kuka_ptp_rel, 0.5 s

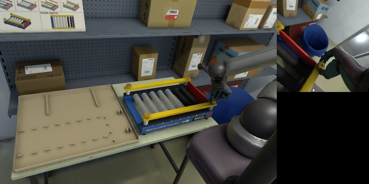R joints 73 56 66 130 75 -76 -43, 382 -194 129, 1 1 -100, 19 -98 -1, 20, tips 13 29 124, 24 64 125, 7 64 125, -10 40 63, -21 39 57. Torso joints 671. Base. Camera -156 539 710, 71 -38 -59, -39 -91 13

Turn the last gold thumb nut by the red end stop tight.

PTP_REL {A1 -6.57, A2 6.19, A3 -2.45, A4 -21.02, A5 29.33, A6 -13.69, A7 33.16}
GRIP(5.0)
SET_thumb({thumb_x 0.9, thumb_y 0.5, thumb_z -0.2})
SET_ring({ring_x 0.1, ring_y 0.4, ring_z -3.9})
SET_little({little_x 0.2, little_y 0.6, little_z -3.6})
